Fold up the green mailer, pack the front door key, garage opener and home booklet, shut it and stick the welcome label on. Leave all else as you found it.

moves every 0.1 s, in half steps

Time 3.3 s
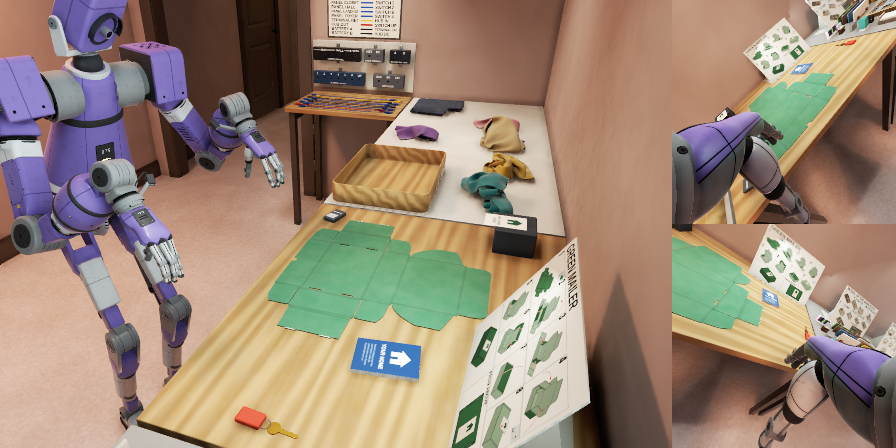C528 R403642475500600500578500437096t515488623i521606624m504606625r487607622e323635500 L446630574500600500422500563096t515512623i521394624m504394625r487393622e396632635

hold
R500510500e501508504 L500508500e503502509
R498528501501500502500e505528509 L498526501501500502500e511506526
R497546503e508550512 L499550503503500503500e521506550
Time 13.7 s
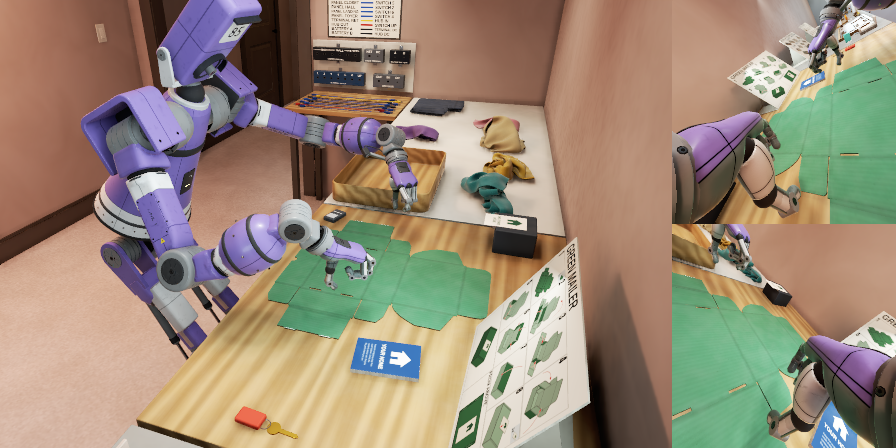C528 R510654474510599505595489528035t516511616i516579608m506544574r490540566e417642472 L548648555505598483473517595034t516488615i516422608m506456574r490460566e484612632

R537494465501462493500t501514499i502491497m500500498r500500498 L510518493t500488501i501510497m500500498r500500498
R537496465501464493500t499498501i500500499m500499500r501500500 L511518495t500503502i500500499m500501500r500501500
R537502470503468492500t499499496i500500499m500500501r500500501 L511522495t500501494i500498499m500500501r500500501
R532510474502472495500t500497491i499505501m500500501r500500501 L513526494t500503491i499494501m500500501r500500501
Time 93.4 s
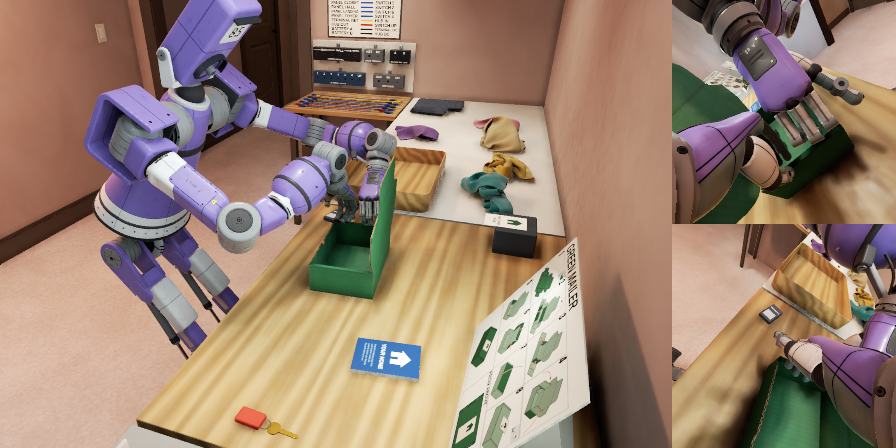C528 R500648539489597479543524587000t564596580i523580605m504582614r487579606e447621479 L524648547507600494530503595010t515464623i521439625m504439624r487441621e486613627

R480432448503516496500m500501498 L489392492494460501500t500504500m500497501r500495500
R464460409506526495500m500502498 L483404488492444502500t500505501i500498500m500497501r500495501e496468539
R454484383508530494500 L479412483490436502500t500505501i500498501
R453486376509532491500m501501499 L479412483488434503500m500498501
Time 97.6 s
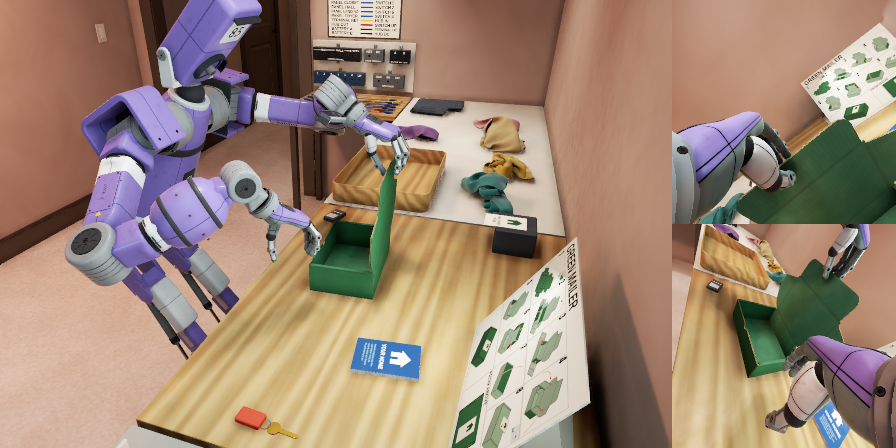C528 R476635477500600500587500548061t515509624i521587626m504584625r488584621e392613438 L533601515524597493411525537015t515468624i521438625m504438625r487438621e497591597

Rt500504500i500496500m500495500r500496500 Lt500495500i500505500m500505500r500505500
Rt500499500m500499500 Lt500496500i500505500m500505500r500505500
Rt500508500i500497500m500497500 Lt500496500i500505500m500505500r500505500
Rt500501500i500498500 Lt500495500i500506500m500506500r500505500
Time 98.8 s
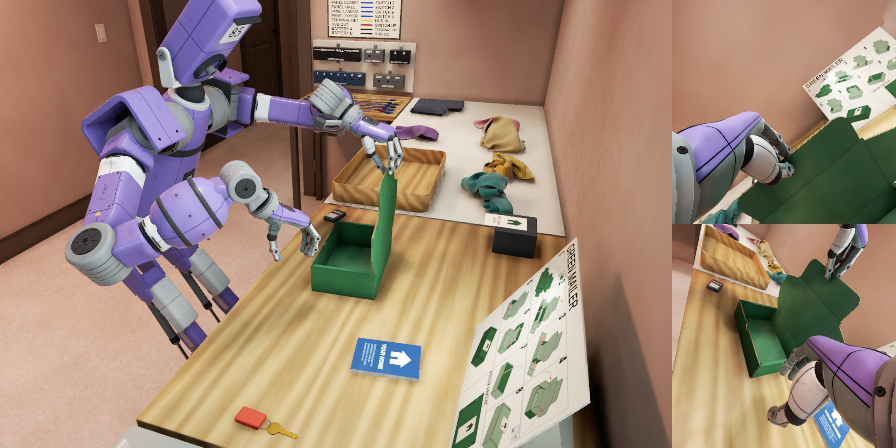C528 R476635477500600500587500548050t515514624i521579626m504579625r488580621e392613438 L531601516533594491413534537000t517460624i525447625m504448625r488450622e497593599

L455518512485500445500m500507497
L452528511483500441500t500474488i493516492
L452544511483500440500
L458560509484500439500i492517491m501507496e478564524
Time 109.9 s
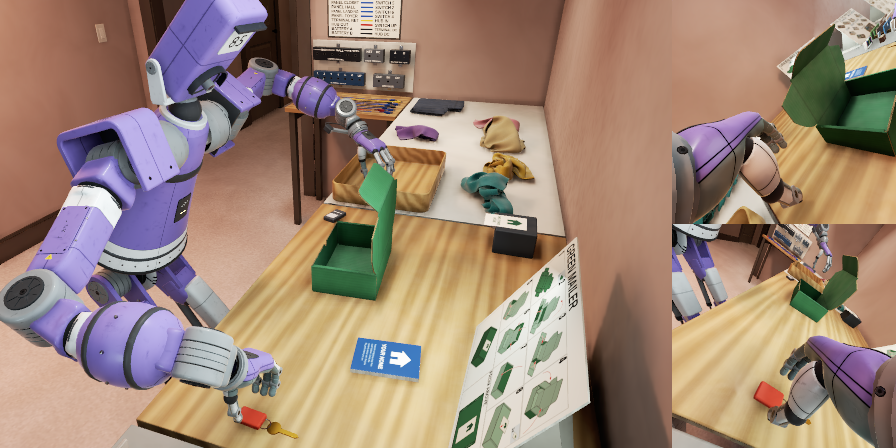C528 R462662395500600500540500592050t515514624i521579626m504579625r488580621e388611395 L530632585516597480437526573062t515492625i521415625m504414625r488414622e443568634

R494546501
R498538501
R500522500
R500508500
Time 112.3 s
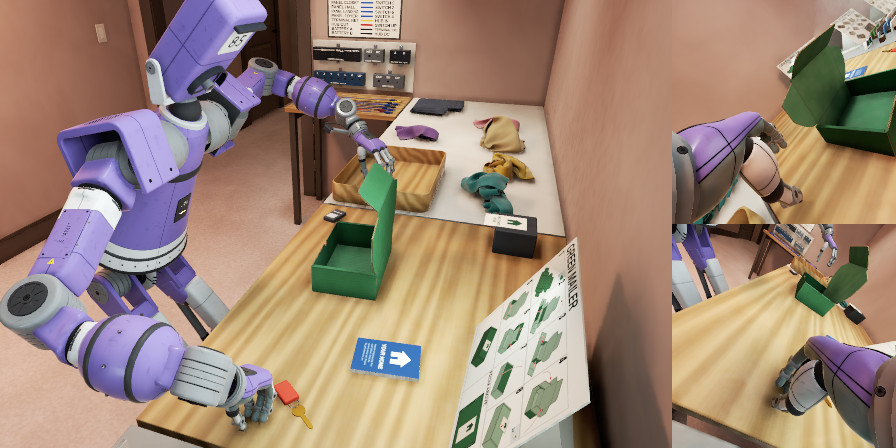C528 R462669395500600499541500591010t516530625i521556626m504553625r488554622e387613397 L530632585516597480437526573062t515492625i521415625m504414625r488414622e443568634

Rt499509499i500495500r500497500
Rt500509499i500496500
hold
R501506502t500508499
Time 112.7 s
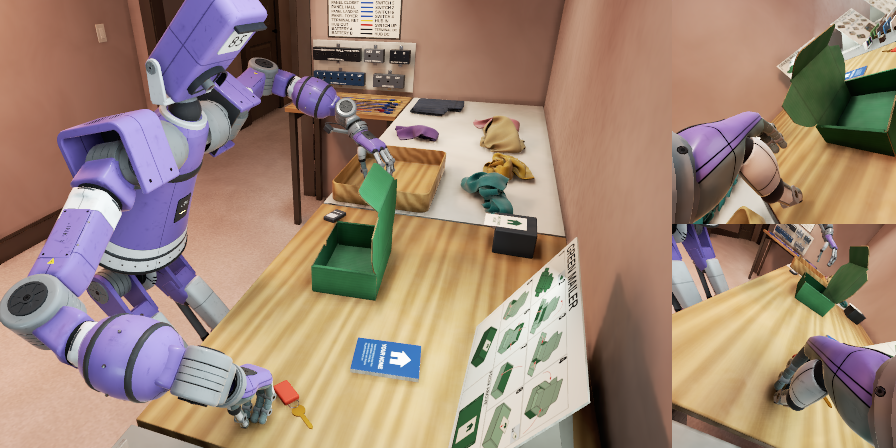C528 R462669395500600499541500591000t515537625i521551626m504550625r488551622e388613397 L530632585516597480437526573062t515492625i521415625m504414625r488414622e443568634

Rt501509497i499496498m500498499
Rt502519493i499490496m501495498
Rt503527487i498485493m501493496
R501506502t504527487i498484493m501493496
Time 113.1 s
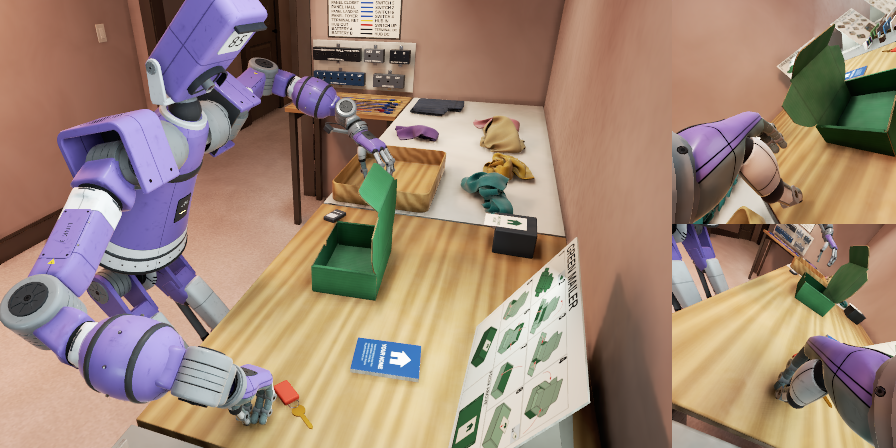C528 R462670395500600500541500591000t515543623i522549625m505548625r488551622e388614397 L530632585516597480437526573062t515492625i521415625m504414625r488414622e443568634

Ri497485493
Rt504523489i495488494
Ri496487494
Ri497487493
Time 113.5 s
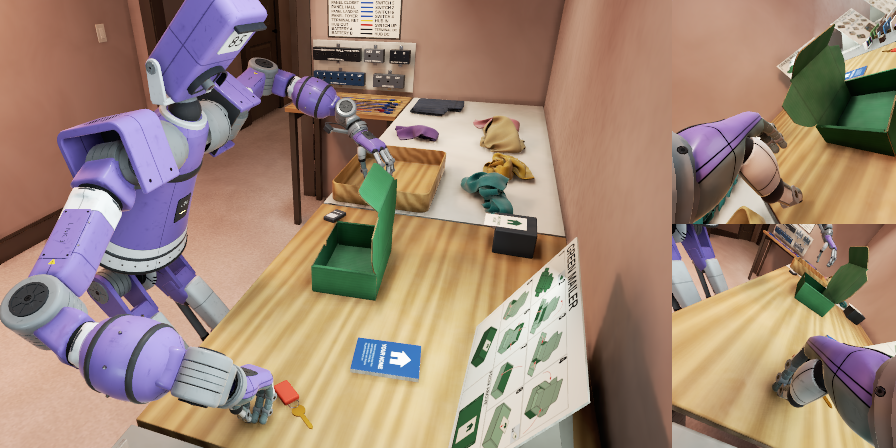C528 R462670395501600500541500591000t515546622i525547624m505549625r488551622e388614397 L530632585516597480437526573062t515492625i521415625m504414625r488414622e443568634

R498498501501502502500t504520489i495489494m500494496
R507462505500508500500t503509495i498496497m500502499r499507501
R521424512500516500500t503486502i501513502m499519503r499518501
R542424527500536500500t502469503i501528501m499527501r500523501
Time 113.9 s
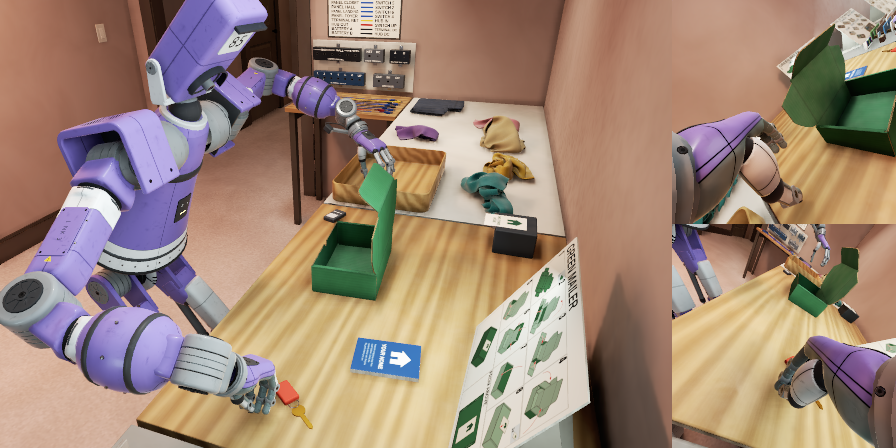C528 R464662396500600500546500589000t513547621i522552625m505554625r487557622e387611395 L530632585516597480437526573062t515492625i521415625m504414625r488414622e443568634

R558452543500556500500t502469503i501524501r501522499e493484495
R569468551500566500500t500477501i500519500m500514499e496492497
R567472552502564499500t500491500i499507499m500505499r500507499
R542482533501542497500i499504499
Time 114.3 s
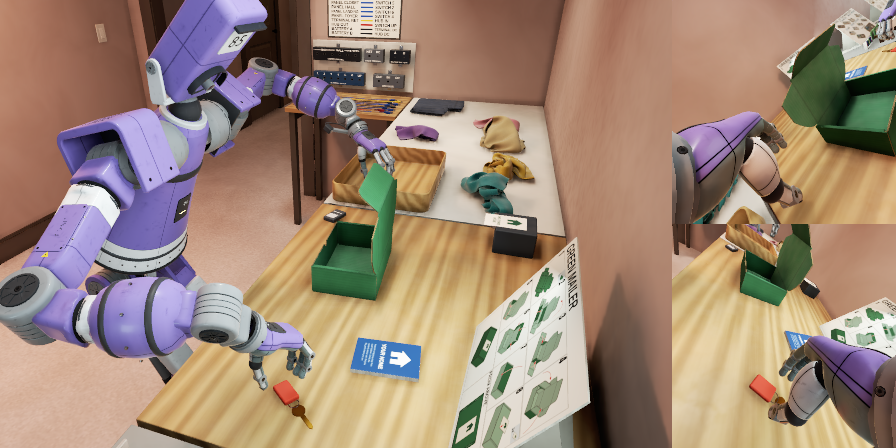C528 R478653407499600500581501559049t515515624i521578626m504579626r487579622e387609395 L530633585516597480437526573062t515492625i521415625m504414625r488414622e443568634

R517492512501516497500r500501500
hold
hold
hold
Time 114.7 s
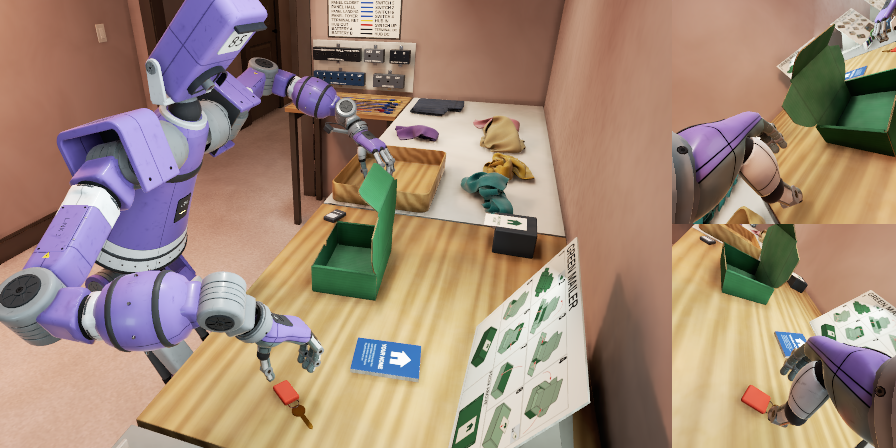C528 R479653407500600500583500556050t515514625i521579625m504579625r488580622e387609395 L530632585516597480437526573062t515492625i521415625m504414625r488414622e443568634

hold
R500502500
R498502501
hold
hold
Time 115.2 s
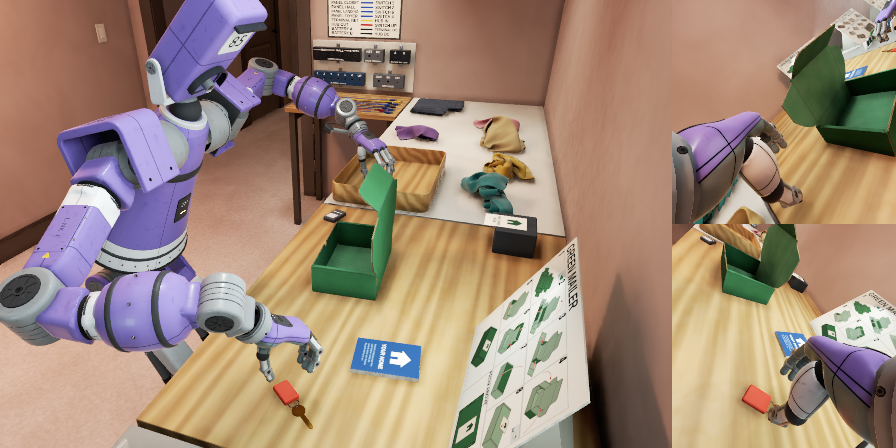C528 R478653407500600500583500556050t515514625i521579625m504579625r488580622e387609395 L530632585516597480437526573062t515492625i521415625m504414625r488414622e443568634

hold
R493530508500502500500
R485558516
R485566516500502500500
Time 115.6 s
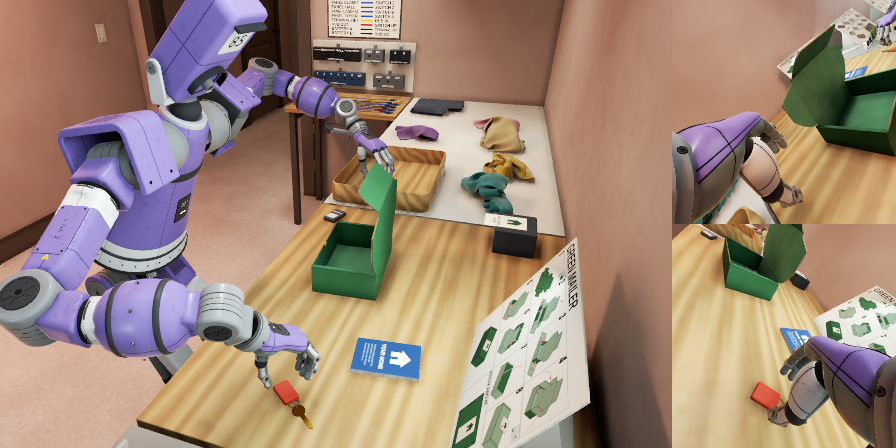C528 R477660409500600500583500555050t515514625i521579625m504579625r488580622e385611396 L530632585516597480437526573062t515492625i521415625m504414625r488414622e443568634

R492554511500502500500
R496548506
R499540503
R500524500
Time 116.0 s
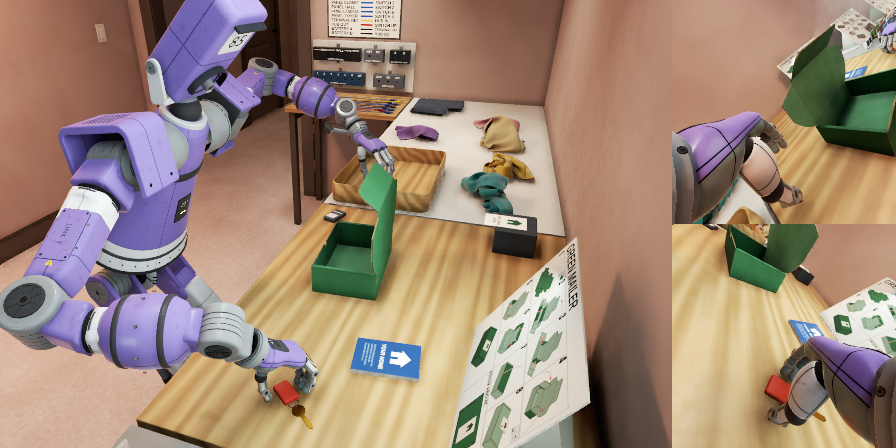C528 R476669410500600500584500554050t515514625i521579625m504579625r488580622e384615398 L530632585516597480437526573062t515492625i521415625m504414625r488414622e443568634

hold
hold
Rt500503500i500497500m500497500r500497500
Rt500505500i500495500m500495500r500495500
R499504498
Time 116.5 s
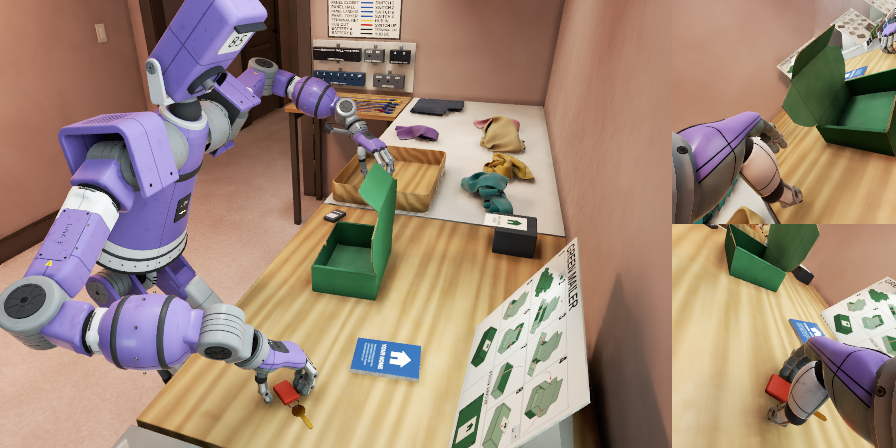C528 R476669410500600500584500554046t515515625i521576625m504576625r488576622e384615398 L530632585516597480437526573062t515492625i521415625m504414625r488414622e443568634

R500504500t500505500i500495500m500495500r500495500
Rt500505500i500495500m500495500r500495500
Rm500495500r500495500
Rt500506500i500495500m500495500r500495500
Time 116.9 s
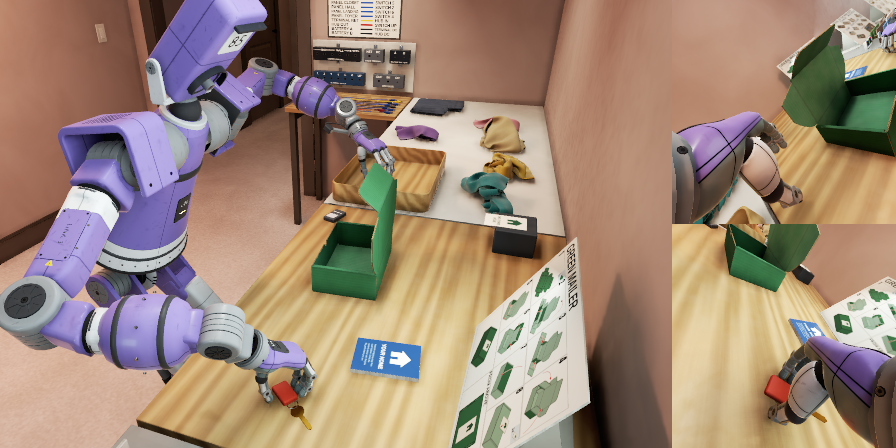C528 R476669410500600500584500554039t515517625i521571625m504570625r488571622e384615398 L530632585516597480437526573062t515492625i521415625m504414625r488414622e443568634

Ri500495500m500495500r500495500
Rt500507499i500495500m500495500r500495500
Rt500508499i500495500m500495500r500495500
Ri500495500m500495500r500495500
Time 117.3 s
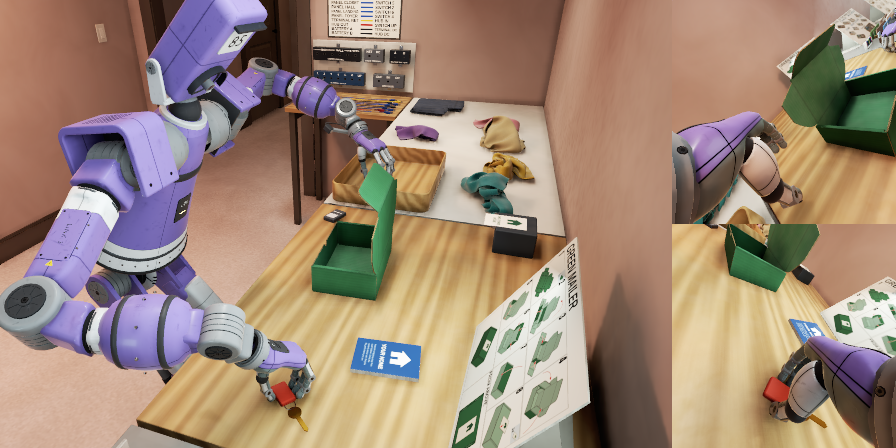C528 R476669410500600500584500554030t515521624i521566625m504565626r488565622e384615398 L530633585516597480437526573062t515492625i521415625m504414625r488414622e443568634

Rt500501500i500495500m501500500r500495500
Ri500494500r500499500
Rt500507499i500497499m500497499r500499499
Rt501519496i500491497m500494498r500497499
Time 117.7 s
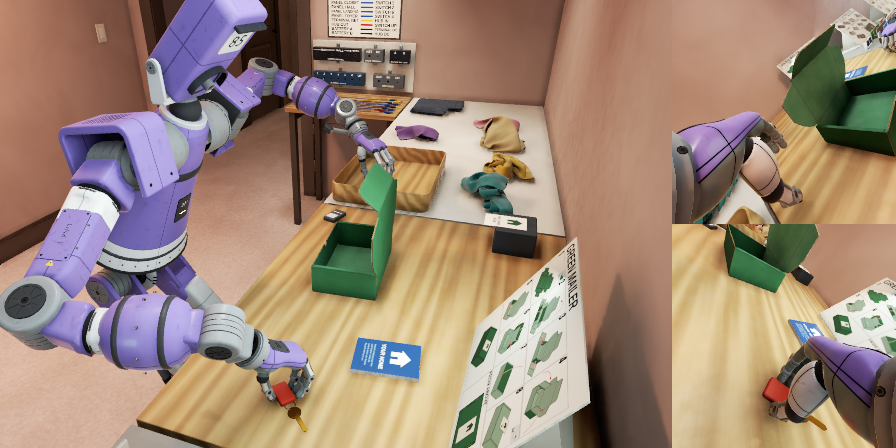C528 R476669410501600500584499554029t515520625i521565626m504564625r487563622e384615398 L530633585516597480437526573062t515492625i521415625m504414625r488414622e443568634

Rt502529492i499486495m500491497
Rt502531491i499485495m500491497r500496499
Rt502531490i499484494
Rm500491496r501496499
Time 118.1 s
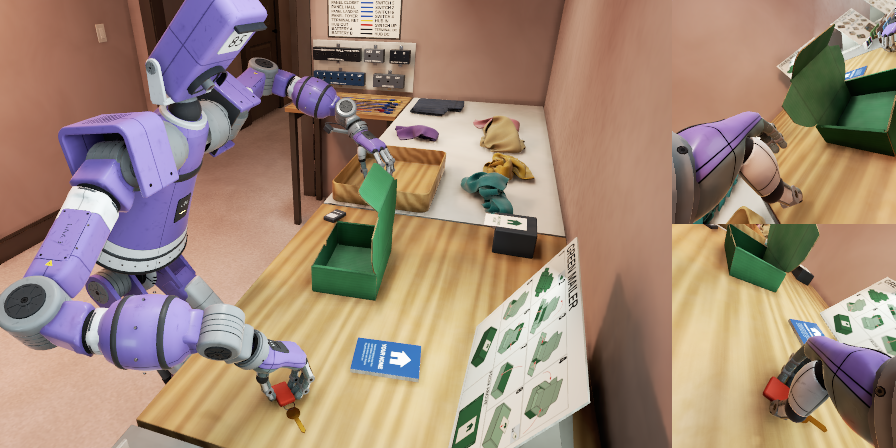C528 R476669410500600500584500554026t516523624i521564625m504563625r487562622e384615398 L530632585516597480437526573062t515492625i521415625m504414625r488414622e443568634

hold
R498506501
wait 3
R499478503
R503446510
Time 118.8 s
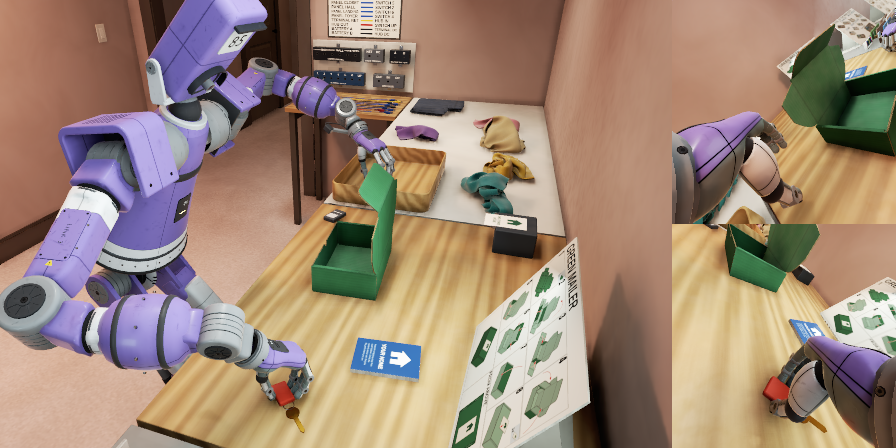C528 R476668411500600500584500555026t516523624i521564625m504563625r488562622e384614398 L530633585516597480437526573062t515492625i521415625m504414625r488414622e443568634

R511412528
R518396551t500529491
R524402568500498500500
R524418579500494500500
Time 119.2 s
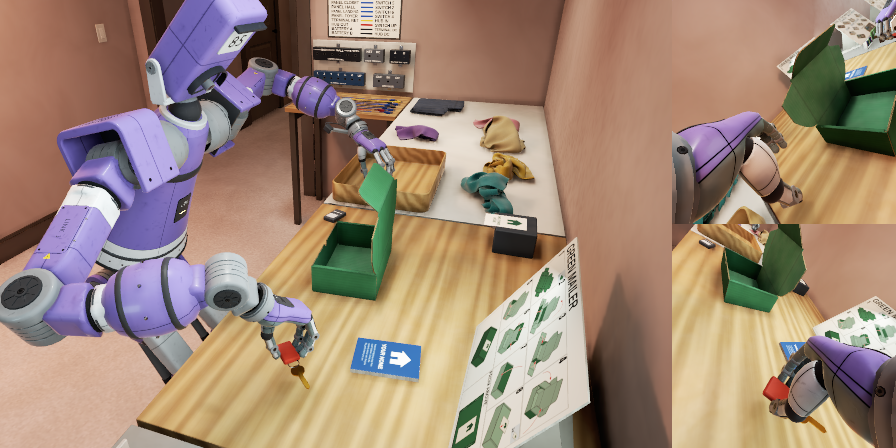C528 R479649420500600500584500555026t516523624i521564625m504563625r488562622e388610395 L530632585516597480437526573062t515492625i521415625m504414625r488414622e443568634

R528446595500486500500
R531472612500480500500
R532492622503478501500
R533498624502476499500
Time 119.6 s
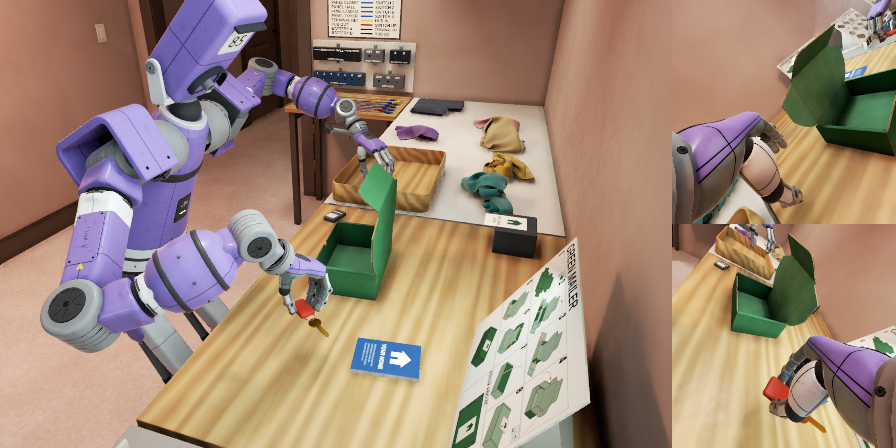C528 R485642442500600500576500565026t516523624i521564625m504563625r488562622e404618399 L530632585516597480437526574062t515492625i521415625m504414625r488414622e443568634

R533498626502474499500
R532498627500474500500
R532500627500476500500t499530491
R532500627502476499500
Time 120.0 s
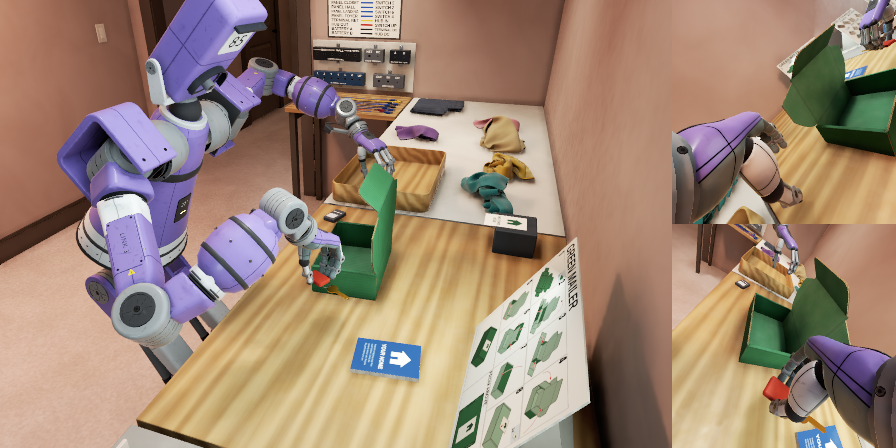C528 R492641468499600500563501577026t516523624i521564625m504563625r488562622e425625409 L530632585516597480437525574062t515492625i521415625m504414625r488414622e443568634

R534500628502474499500
R533500626502474499500
R531498625501476497500
R531498625501476497500
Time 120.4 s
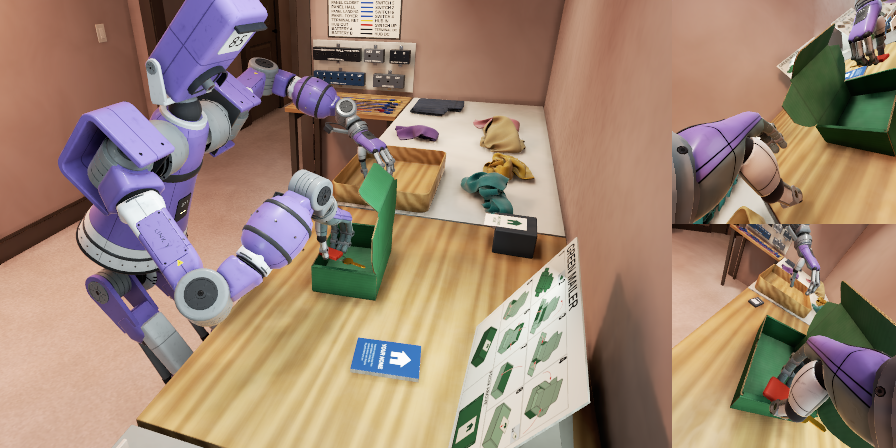C528 R499641495500600500548500588026t515522625i521564625m504563625r488562622e444627426 L530633585516597480437525574062t515492625i521415625m504414625r488414622e443568634

R531500625500476500500
R533502626500476500500
R532506618502478499500
R528520606502478499500
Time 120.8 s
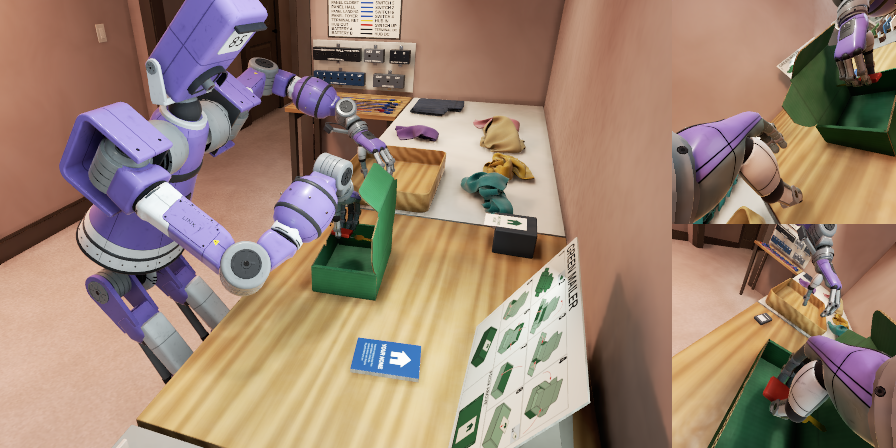C528 R505642521499600500532501595026t515522625i521564625m504563625r488562622e458624446 L530633585516597480437525574062t515492625i521415625m504414625r488414622e443568634

R521556567501486497500
R515590535501494497500
R509606509
R504598500502500499500
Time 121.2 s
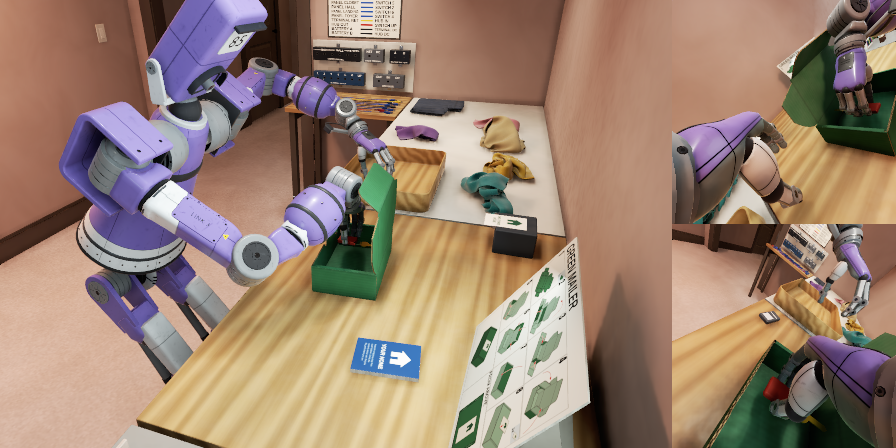C528 R509657531500600499525501597026t515522625i521564625m504563625r488562622e457627454 L530632585516597480437526573062t515492625i521415625m504414625r488414622e443568634

R503578496
R501548497t499523494i500488497m501493498
R501524497t499508498i500496499m500498499r500499500
Rt500499500i500501500m500501500r500501500
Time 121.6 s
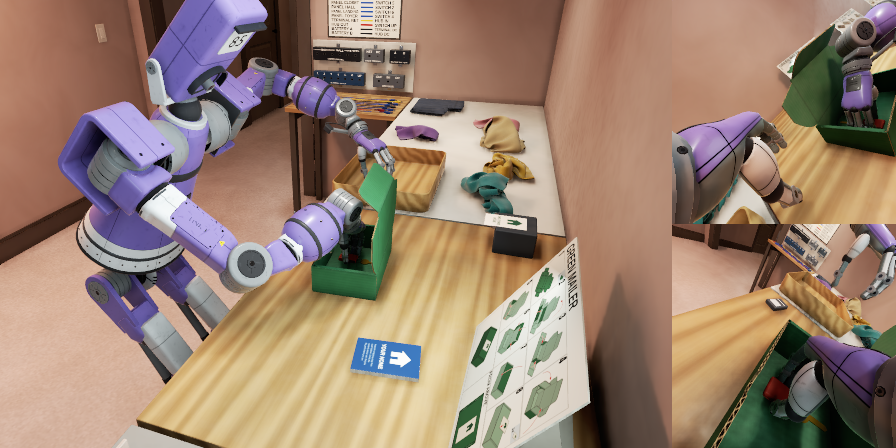C528 R509669530500600500525500597027t515522625i521564625m504563625r488562622e454631455 L530632585516597480437526573062t515492625i521415625m504414625r488414622e443568634

Rt500499500m500501500r500502500
Rt500499500i500502500m500502500r500502500
Rt500498500i500502500m500502500r500503500
Rt500495500i500506500m500508500r500507500
Rt500492500i500512500m500511500r500510500
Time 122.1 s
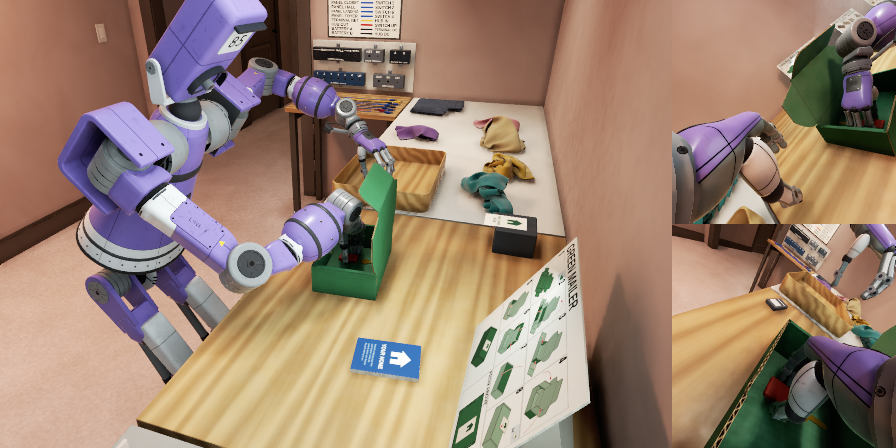C528 R509669530500600500526500597033t515520624i521567625m504567625r488567622e454631455 L530632585516597480437526573062t515492625i521415625m504414625r488414622e443568634

Ri500513500m500509500r500510500
Ri500511500
Ri500507500m500502500
hold
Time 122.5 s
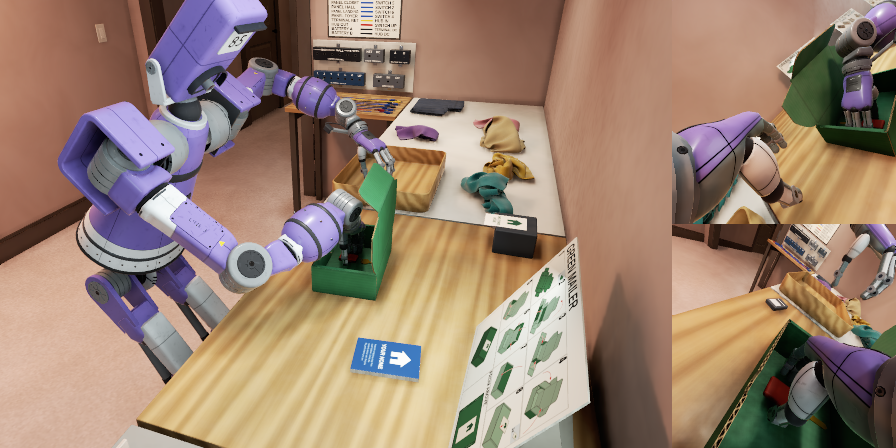C528 R509669530500600500526500597049t515514624i521580625m504576625r488576622e454631455 L530632585516597480437526573062t515492625i521415625m504414625r488414622e443568634

Rt500501500i500501500
Rt500505500i500499500m501500500
Rt500512499i500494500m500497500
Rt501520497i500489499m500495499
Rt502524495i500487499m500494499
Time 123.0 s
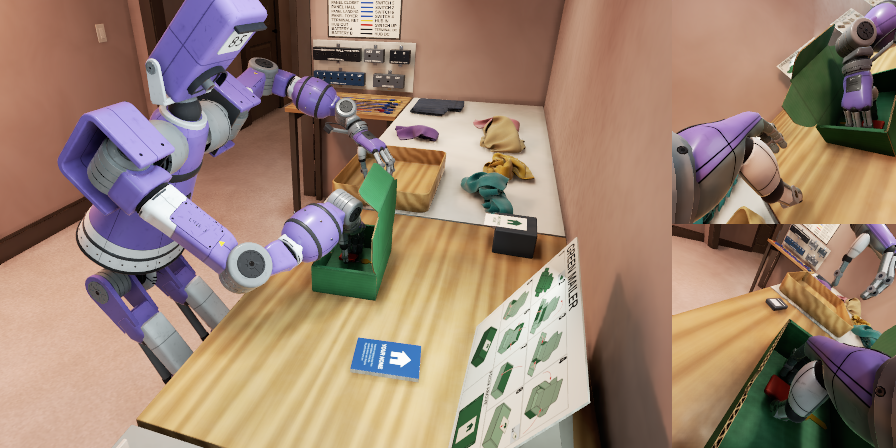C528 R509669530500600500526500597032t516527623i521575625m504573625r488577622e454631455 L530632585516597480437526573062t515492625i521415625m504414625r488414622e443568634

R499494498t501511498i500491499m500498499 L495504503501498502500
R497450499t499487502i500502501m500504501 L465526515508490507500
R496404502t499483502i500503500m500505500 L437548526512484512500
R496420502t499483502m500505501 L448538521509488509500
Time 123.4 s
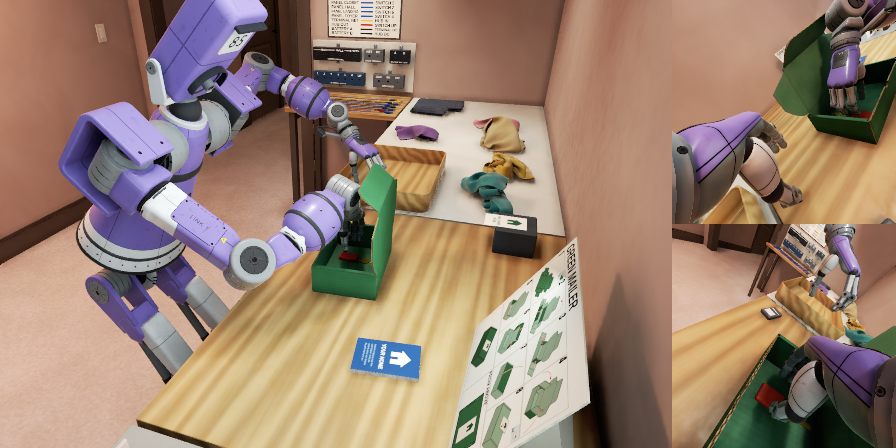C528 R509657530501600500526500597043t515518624i521576625m504576625r488577622e456629454 L522639589512598487431518570062t515492625i521415625m504414625r488414622e439564633

Rt500494500i500502500m500501500 L477514509504494505500
Rt500501500
Rt500504500
Rt500503500i500499500
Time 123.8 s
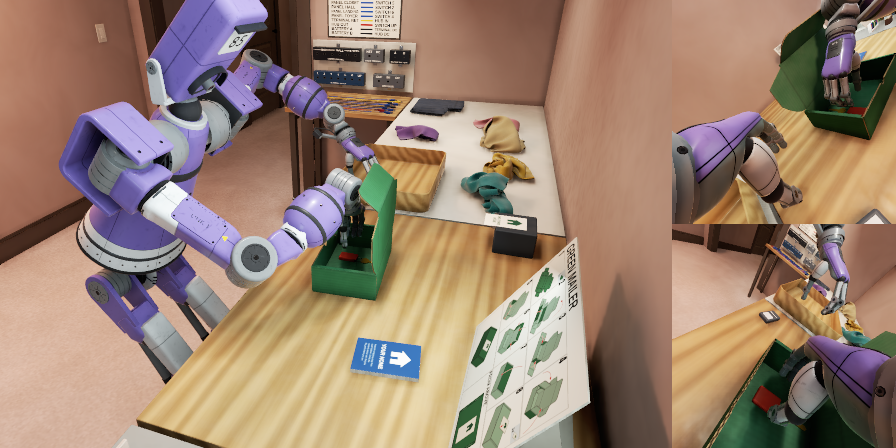C528 R508656530500600500526500597046t515516625i521577625m504577625r488577622e457627454 L521639589511599488429517569062t515492625i521415625m504414625r488414622e438562633

L498500501
R499484498 L477518511504494505500
R496460497 L443542525510486511500
R496444495 L420558532514480515500
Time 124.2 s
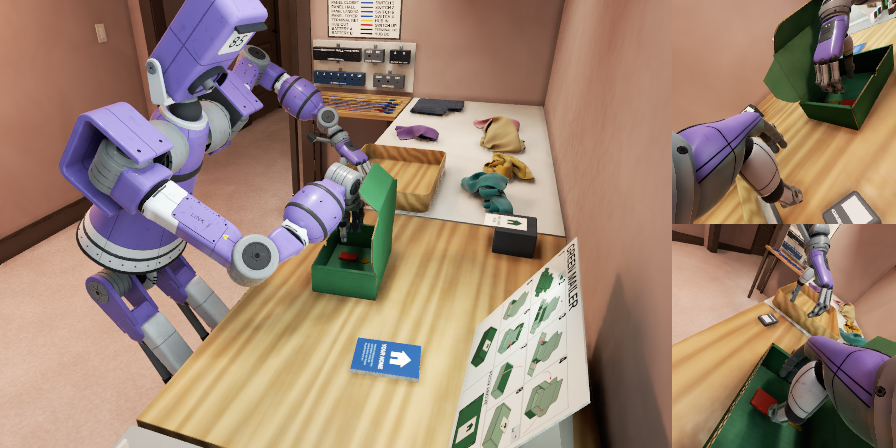C528 R508650530500600500526500597044t515517625i521576625m504576625r488577622e458626454 L513645593507599493424510565062t515492625i521415625m504414625r488414622e436559633

R496442495e519470489 L414562534517478516500
R490450469e511468459 L439544525513484514500
R482464429e493480430 L474520510505492506500
R475476397e472496414 L496504502
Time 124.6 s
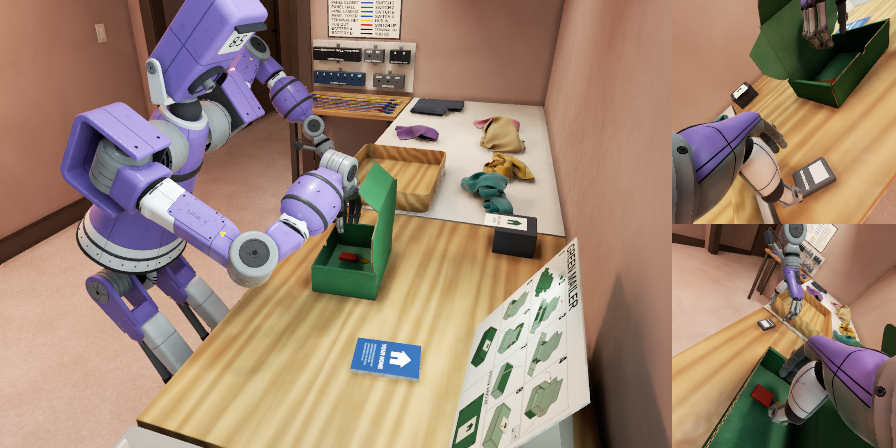C528 R505641520501600500526500597044t515517625i521576625m504576625r488577622e460621446 L503653597500600500418500557062t515492625i521415625m504414625r488414622e436551630

R470486381e455504406
R470492377
R469494375
R469494375 L500500500
